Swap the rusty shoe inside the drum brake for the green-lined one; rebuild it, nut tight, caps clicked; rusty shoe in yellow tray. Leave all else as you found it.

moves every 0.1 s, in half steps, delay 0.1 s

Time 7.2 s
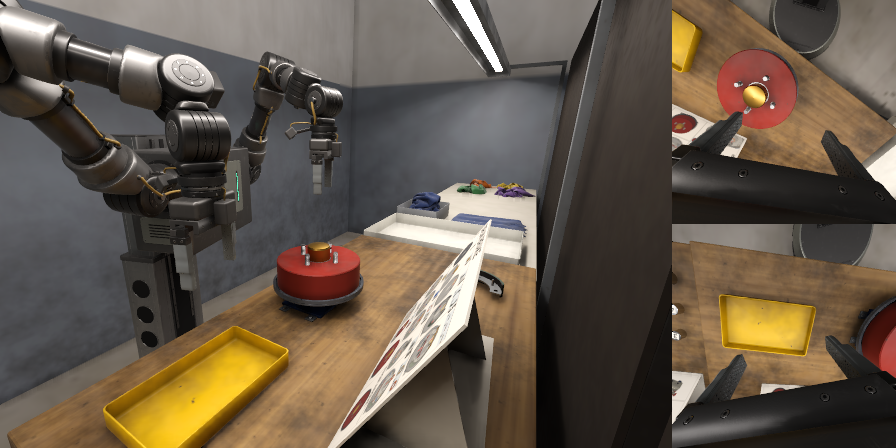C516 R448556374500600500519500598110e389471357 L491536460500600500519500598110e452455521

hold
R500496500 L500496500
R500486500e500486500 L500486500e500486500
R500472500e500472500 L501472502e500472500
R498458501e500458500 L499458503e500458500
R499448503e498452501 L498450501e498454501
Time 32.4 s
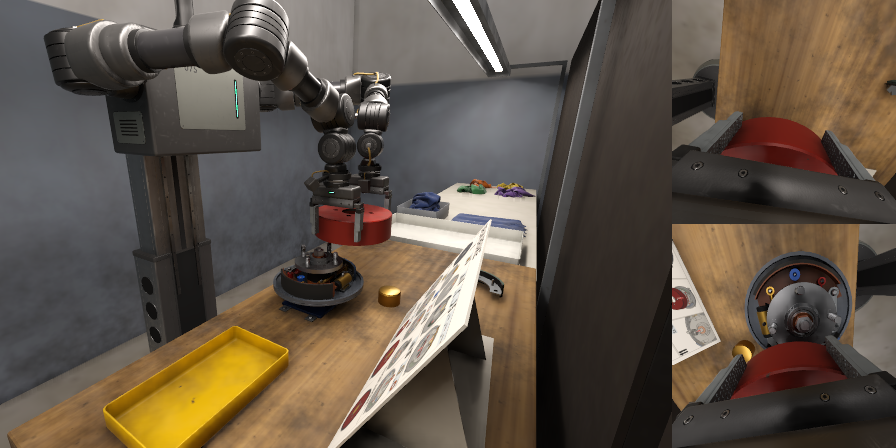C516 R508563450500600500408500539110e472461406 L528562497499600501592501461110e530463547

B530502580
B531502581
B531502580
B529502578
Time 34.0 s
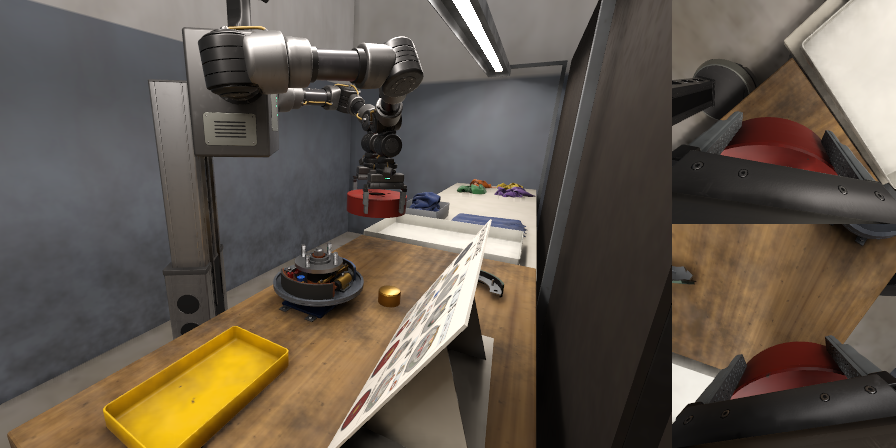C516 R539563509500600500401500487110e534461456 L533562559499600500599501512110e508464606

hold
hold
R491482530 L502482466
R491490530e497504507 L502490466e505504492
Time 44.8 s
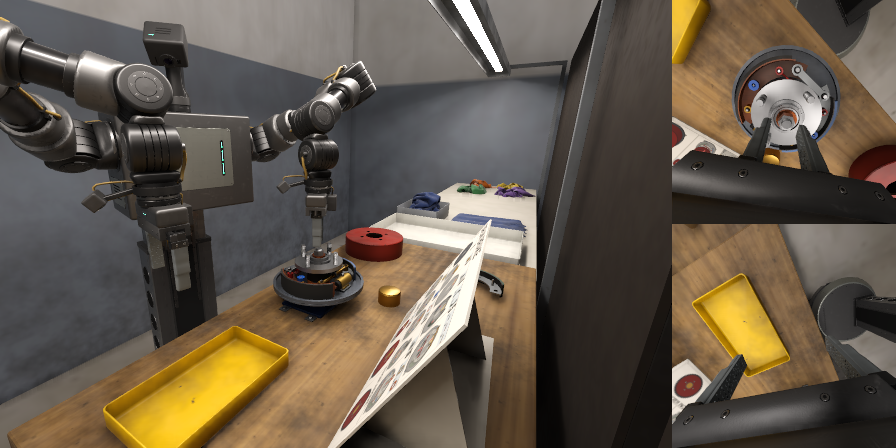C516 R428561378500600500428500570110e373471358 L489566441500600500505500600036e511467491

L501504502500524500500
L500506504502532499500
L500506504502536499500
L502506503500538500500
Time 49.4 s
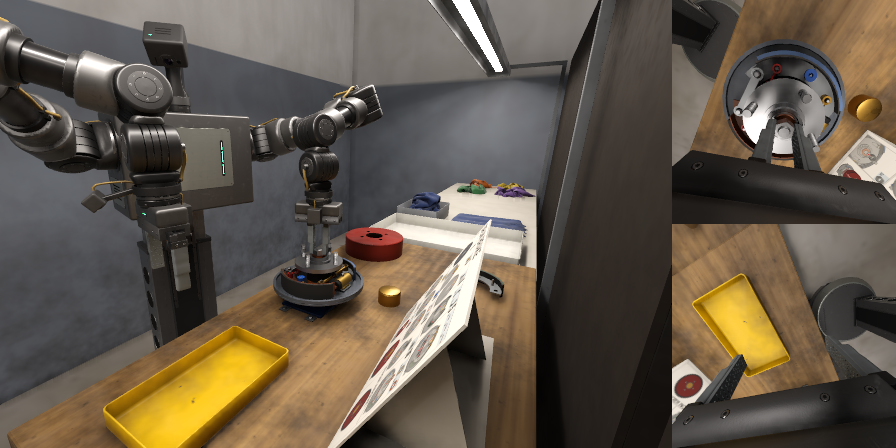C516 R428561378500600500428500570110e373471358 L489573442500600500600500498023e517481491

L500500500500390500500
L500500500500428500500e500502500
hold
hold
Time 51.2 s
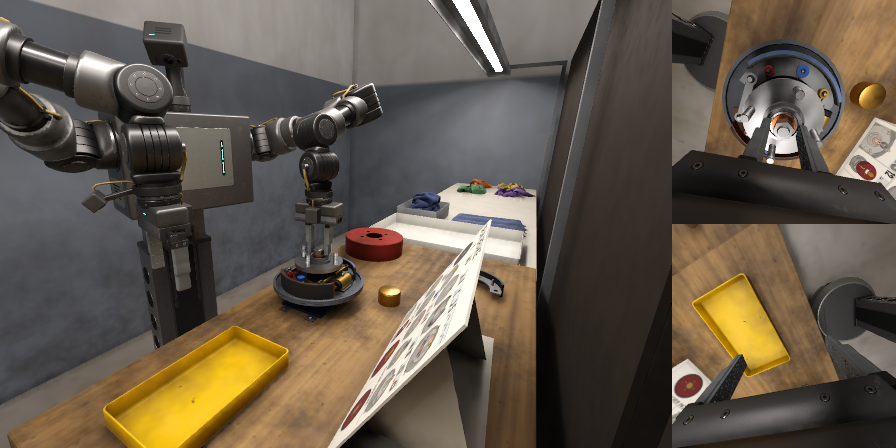C516 R428561378500600500428500570110e373471358 L489573442500600500577500436036e516479491

L501500502500616500500
L500500500500616500500e491482497
L498500501500614500500
L500498500500616500500
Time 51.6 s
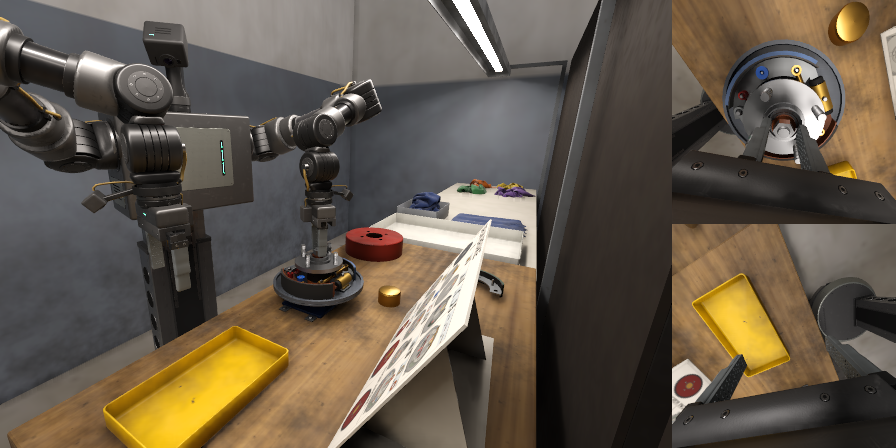C516 R428561379500600500428500570110e373471358 L489574442500600500517500401036e515476491

L500498500500616500500e492484498
L500500500500614500500
L500500500500614500500
L500500500500616500500
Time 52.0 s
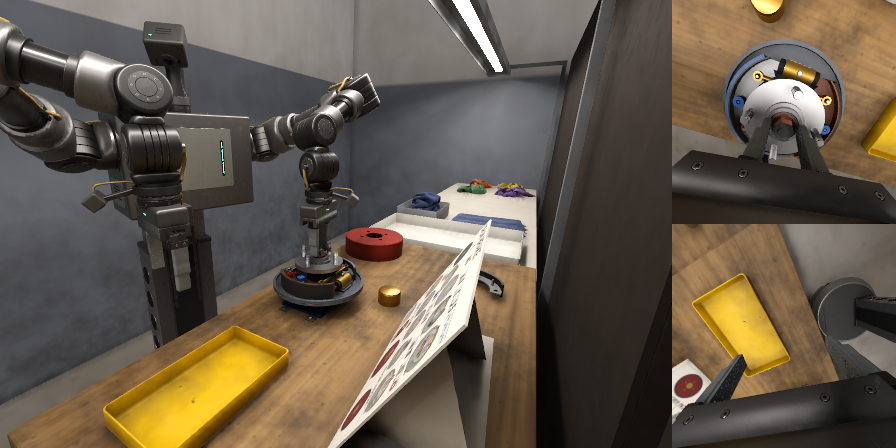C516 R428561378500600500428500570110e373471358 L489573442500600500433500426036e513474490

L500500500500616500500e491482497
L498500501500616500500
L498498501500614500500
L500500500500614500500
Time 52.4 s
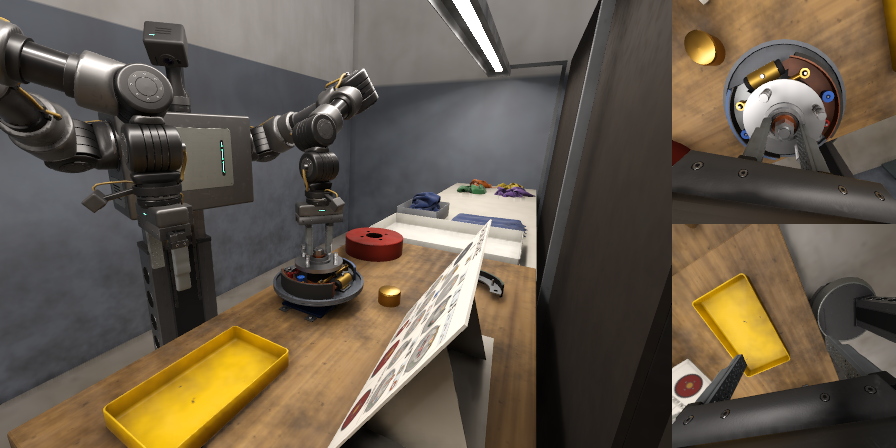C516 R428561378500600500428500570110e373471358 L489573442500600500400500497036e512471489

L500500500500614500500e491484497
L501500502500616500500
L500498500501616502500e498498501
L500500500501616502500
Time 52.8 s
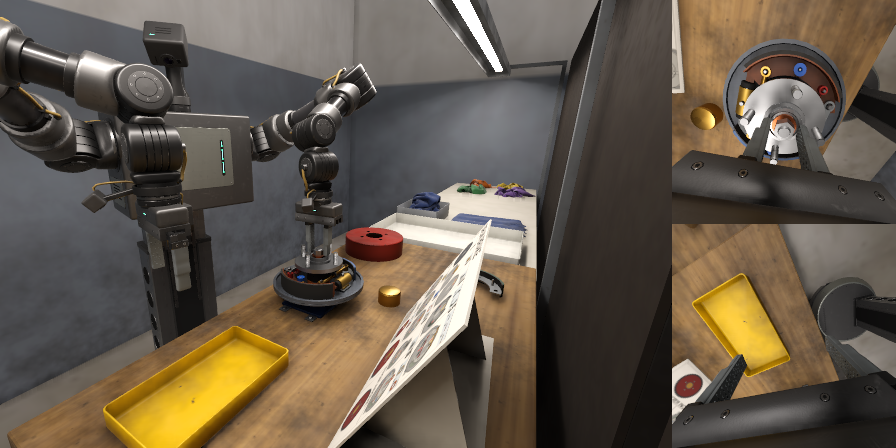C516 R428561378500600500428500570110e373471358 L489573442501600500422500563036e510469489

L500500500500614500500
L500500500500616500500
L500500500500592500500
L500500500500548500500
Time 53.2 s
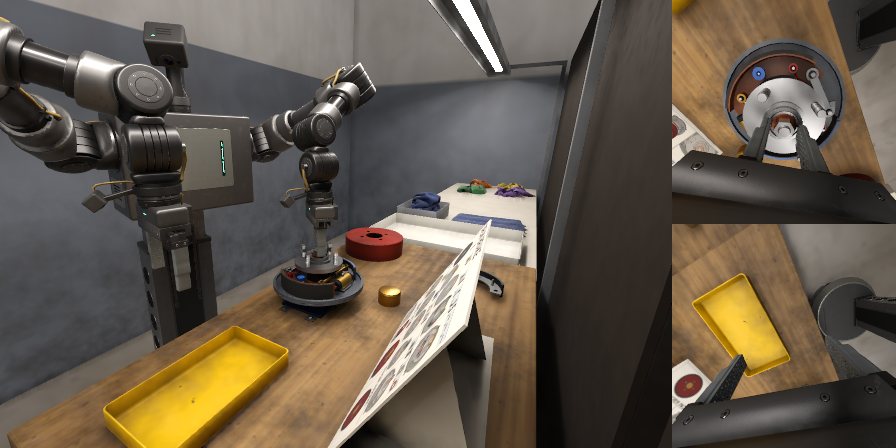C516 R428561378500600500428500570110e373471358 L489573442500600500497500600036e509468489

L500500500500514500500
hold
L500500500500500500464
L501500502500498500500
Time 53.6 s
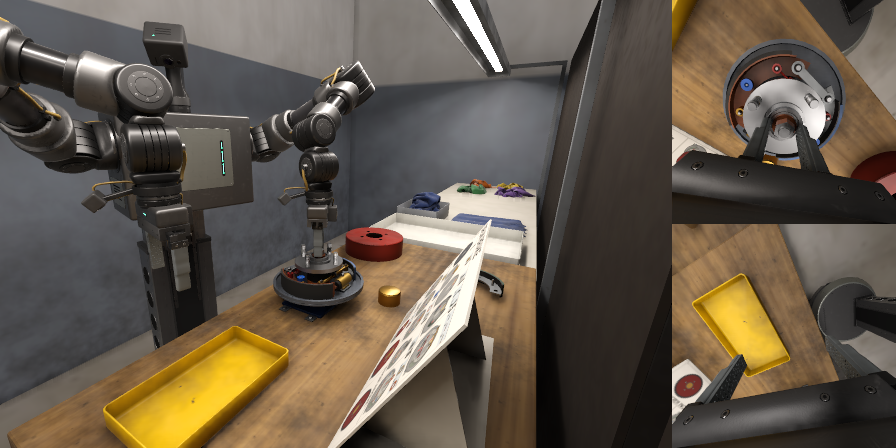C516 R428561378500600500428500570110e373471358 L489573442500600500503500600036e509468489

hold
L500498500
hold
hold
L500498500500476500500
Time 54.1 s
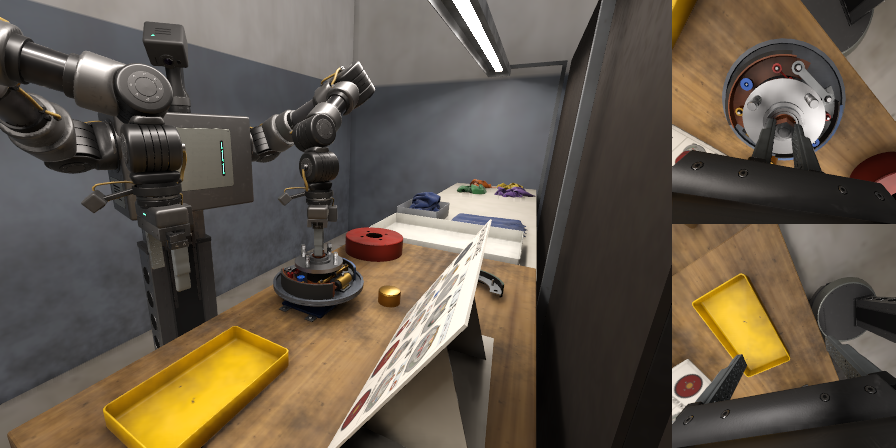C516 R428561378500600500428500570110e373471358 L489573442500600500502500600023e509468489

L500498500500434500500
L500498500500400500500
L500498500500386500500e509512503
L500498500500386500500
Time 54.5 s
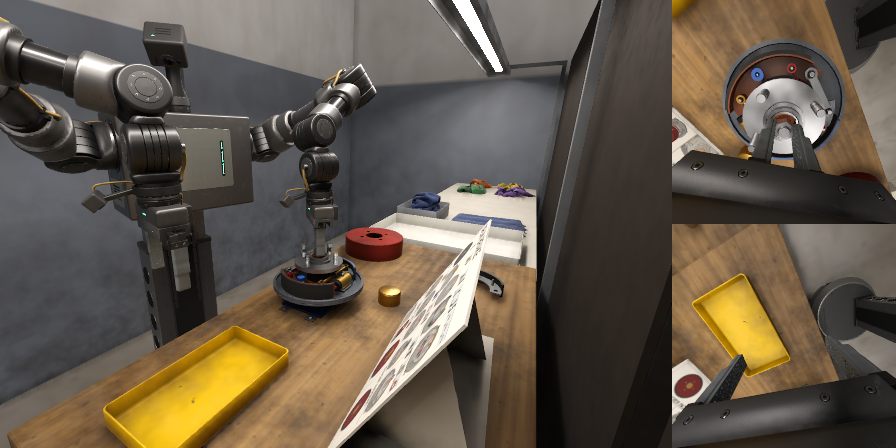C516 R428561378500600500428500570110e373471358 L489573442500600500455500589023e511470489

L500498500500384500500
L500498500500384500500e508512505
L500498500500384500500
L500498500499384498500
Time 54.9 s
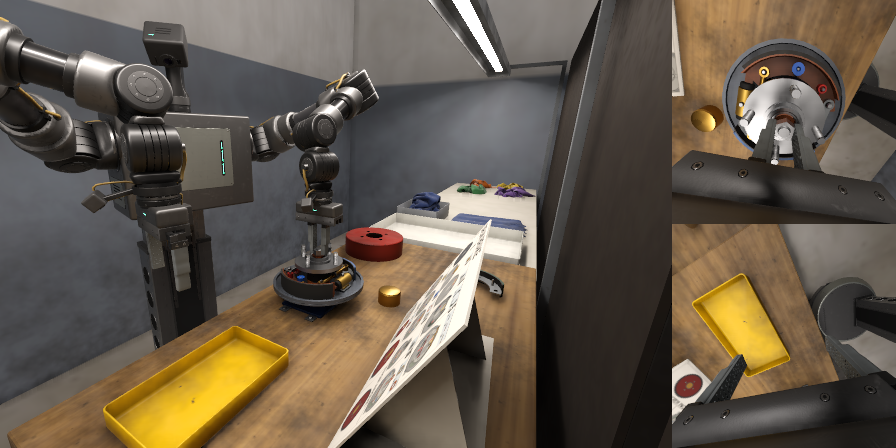C516 R428561378500600500428500570110e373471358 L489573442500600500402500520023e513473490

L500498500499384498500e506510501
L500498500499384498500
L500498500500384500500
L500498500500384500500
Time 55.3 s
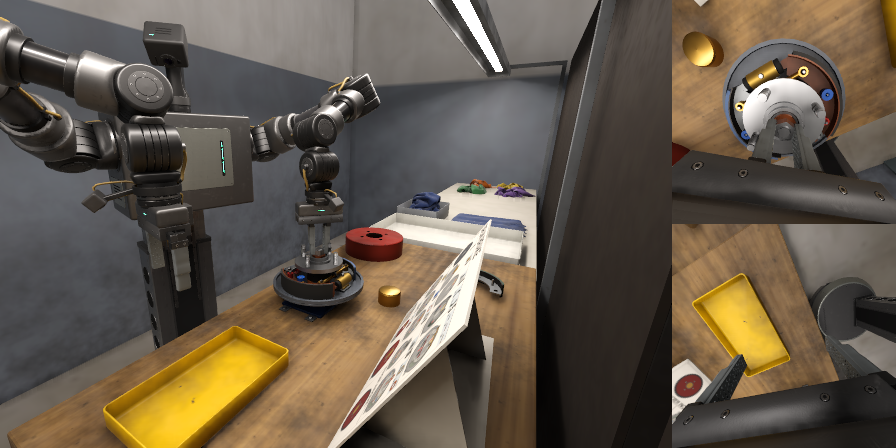C516 R428561378500600500428500570110e373471358 L489573442500600500413500451023e515476491

L502498499500386500500e503506501
L502498499502386499500
L502498499502384499500
L502498499502384499500
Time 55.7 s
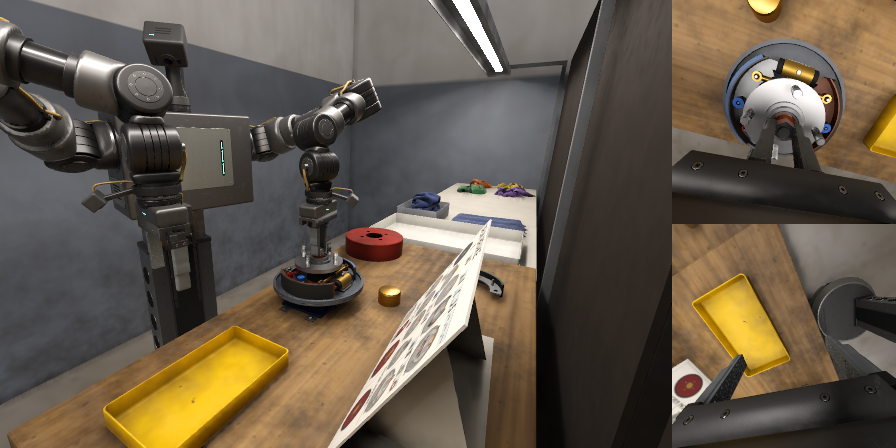C516 R428561379500600500428500570110e373471358 L489573442500600500484500401023e516478491

L500498500502384499500
L501498502502384499500e502508499
L501498502502384499500
L501498502502384499500
